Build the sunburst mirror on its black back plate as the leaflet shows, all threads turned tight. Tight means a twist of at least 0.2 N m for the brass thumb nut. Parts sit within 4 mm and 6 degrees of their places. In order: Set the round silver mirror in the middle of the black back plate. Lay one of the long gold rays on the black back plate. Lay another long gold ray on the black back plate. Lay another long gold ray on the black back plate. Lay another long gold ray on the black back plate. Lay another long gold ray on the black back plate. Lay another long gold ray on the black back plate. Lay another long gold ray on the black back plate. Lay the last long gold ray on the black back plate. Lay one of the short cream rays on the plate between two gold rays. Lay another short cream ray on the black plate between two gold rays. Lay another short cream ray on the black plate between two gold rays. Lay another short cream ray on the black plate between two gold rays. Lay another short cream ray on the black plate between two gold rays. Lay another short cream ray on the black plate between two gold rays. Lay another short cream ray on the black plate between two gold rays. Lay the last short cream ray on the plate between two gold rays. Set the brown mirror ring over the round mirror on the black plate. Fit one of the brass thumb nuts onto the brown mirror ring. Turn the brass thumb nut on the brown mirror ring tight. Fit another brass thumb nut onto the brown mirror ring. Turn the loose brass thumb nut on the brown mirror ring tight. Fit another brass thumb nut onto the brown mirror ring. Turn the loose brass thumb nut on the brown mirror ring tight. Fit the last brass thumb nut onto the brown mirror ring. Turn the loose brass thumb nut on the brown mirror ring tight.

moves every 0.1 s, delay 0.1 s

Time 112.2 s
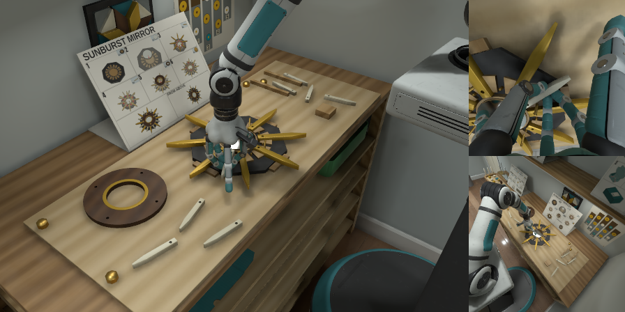C538 R497675464501600500403501525014t500488648i612464630m509514648r492514647l387463629e558531461

hold
R501499500t500503499i501500499m500499500r500498500
Rt500500499i501500500m499500500r500499500
Rt500499500m500501500r499500500
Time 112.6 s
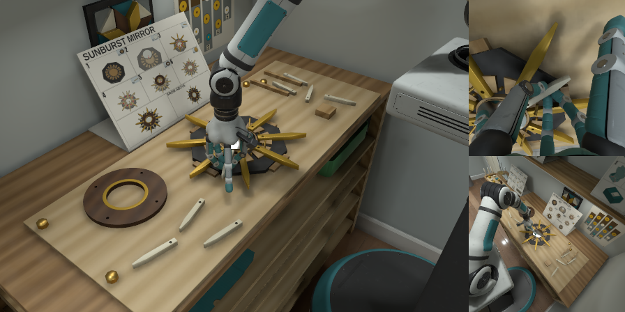C538 R497675464501600500403501525015t500488648i611464631m509514648r492514648l387463629e558531461

Rt500499500m501501500r499501500
Rt500499500i500500501
R501496500t500498500i500499500m502501500r499501500
R501487500500498500500t500495499i499500501m503504499r497504499
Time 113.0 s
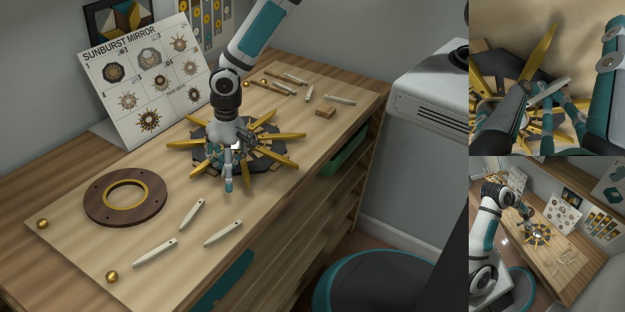C538 R497675464501600500403501525017t500486648i612464630m510515648r491515648l387463629e558531461

R500478498500494500500t500494499i500500499m502502499r497503499
R495477488500485500500m501500499r498501499
R489481477500476500500t500498500i503499497r500498500
R485488469500470500500i503499498
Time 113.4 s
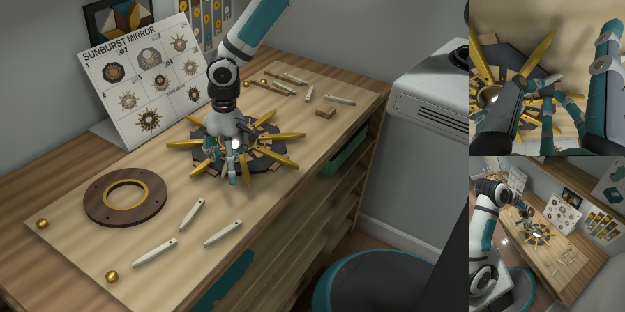C538 R496668462501600500401501514025t500481647i609464632m512517647r488518647l387463629e560527459

R483494466500467500500
R482497465500466500500i503499497
R482498464500466501500t500501500
R482499464500466501500
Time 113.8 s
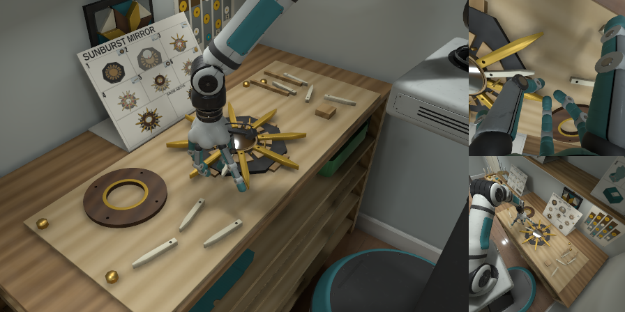C538 R487665445501600501409501459024t500480647i612464630m512516647r489516647l387463629e559529451

R482499464499466500500
R483499464499466500500
R483498464500466501500
R482498464500466501500
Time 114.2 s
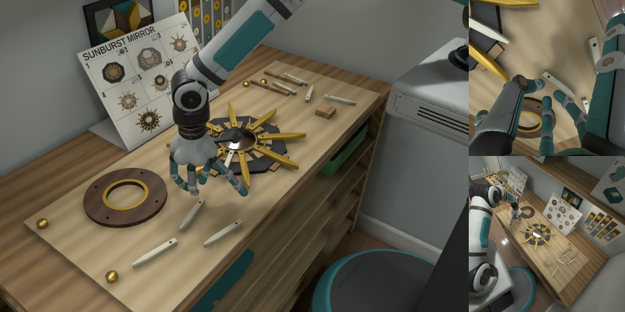C538 R478665429500600501441501419023t500481647i613463629m512516647r489516647l387463629e556536443

R482499464499466500500
R482499464499466500500
R482499464500466501500
R482500464500466501500
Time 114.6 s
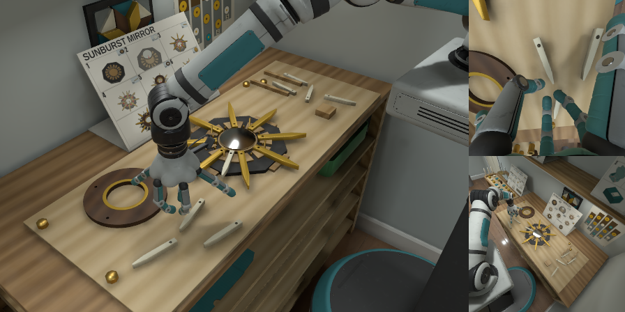C538 R469665413500600500490500400023t500481647i613463629m512516647r489516647l387463629e554547436

R483501466499468500500
R488502474499476500500
R493502483500484501500
R494502487500487501500
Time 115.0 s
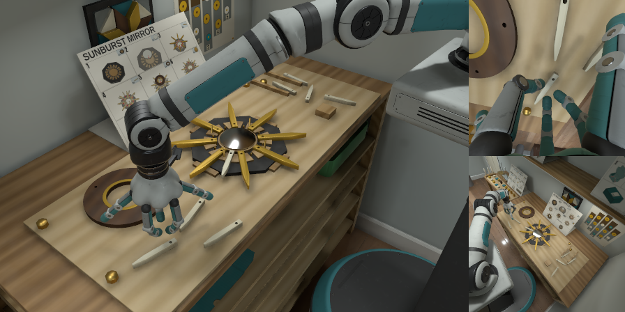C538 R463666400500600500532500405023t500481647i613463629m512516647r489516647l387463629e553562429

R495502488499488500500
R495503488499488500500
R497503490500489501500
R501502495500494501500e503534498
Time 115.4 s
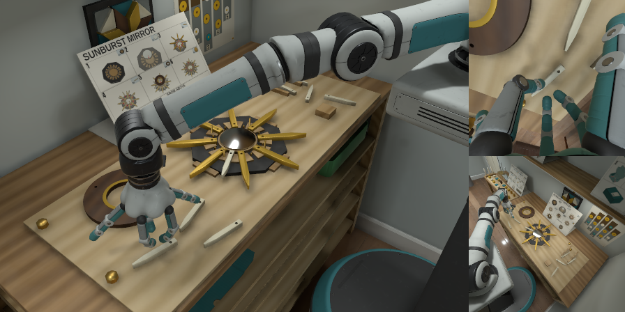C538 R459668394500600500549500413023t500481647i613463629m512516647r489516647l387463629e553577427

Re501516500
hold
R504498501500500500500
R504499501
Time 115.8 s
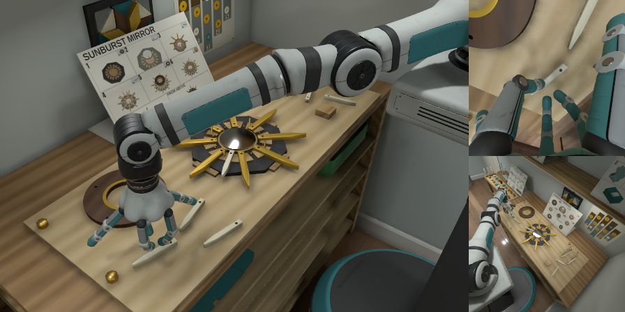C538 R459668393500600500552500415023t500481647i613463629m512516647r489516647l387463629e554585427

hold
hold
R504498502e499491499
B500502500
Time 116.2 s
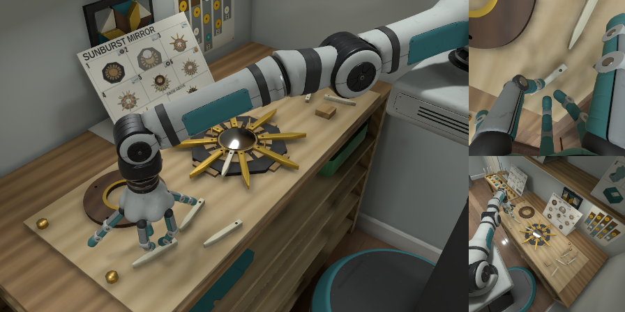C538 R459668393500600500552500415023t500481647i613463629m512516647r489516647l387463629e554586427

R505497503 B499503500
R506499504 B499505500
R507497506 B499506500
R507498507 B499507500
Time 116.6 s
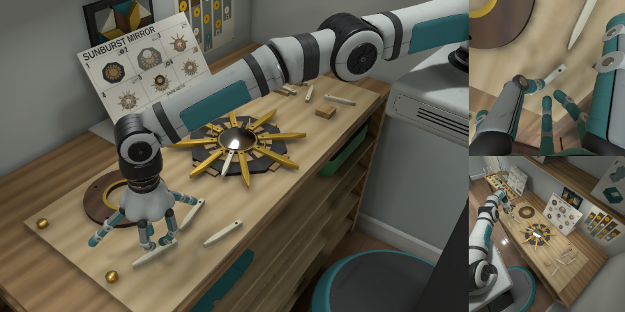C538 R459668393500600500552500415023t500481647i613463629m512516647r489516647l387463629e552577426

R508498507 B499509500
R508498508 B499510500
R508499509 B499511500
R509499510 B499512500
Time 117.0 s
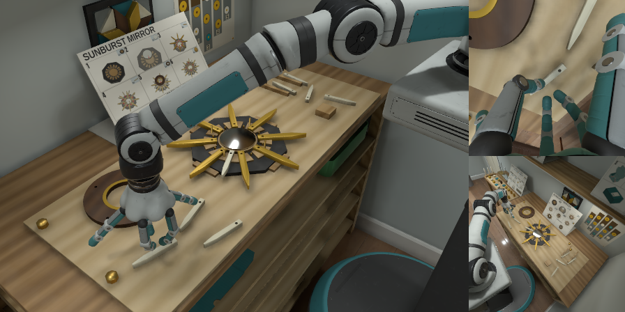C538 R459668394500600500552500415023t500481647i613463629m512516647r489516647l387463629e550567424

R510498511 B498513500
R510498512 B498514500
R511498512 B498514500
R511498512 B498515500
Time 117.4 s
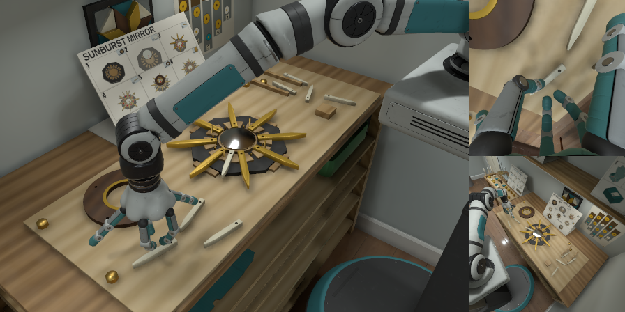C538 R459668394500600500552500415023t500481647i613463629m512516647r489516647l387463629e547558421

R511498513 B498516500
R511499513 B498516500
R511499513 B498516500
R511498513 B498516500
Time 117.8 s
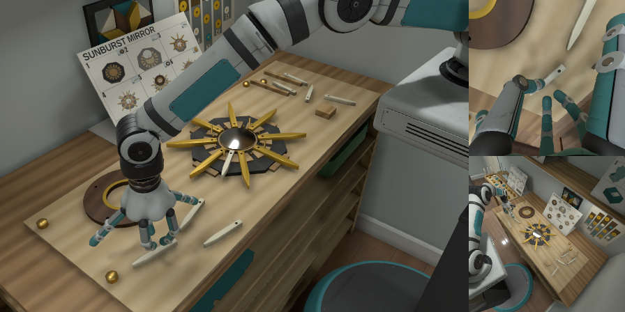C538 R460668394500600500552500415023t500481647i613463629m512516647r489516647l387463629e543551418

R512498513 B498516500
R512499513 B498516500
R511499513 B498516500
R510499512 B498516500
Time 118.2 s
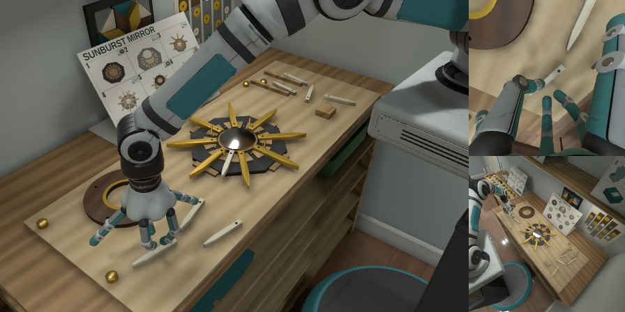C538 R460668394500600500552500415023t500481647i613463629m512516647r489516647l387463629e540545415

R510498512 B498515500
R510498511 B499514500
R510499511 B499513500
R508499510 B498512500
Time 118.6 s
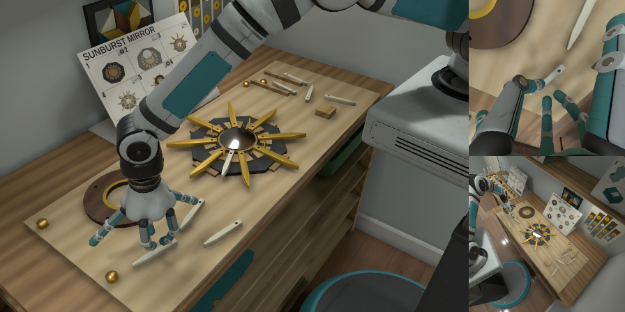C538 R459668394500600500552500415023t500481647i613463629m512516647r489516647l387463629e537540412

R508499509 B498511500
R508498508 B499510500
R506498507 B499509500
R505499506 B499507500
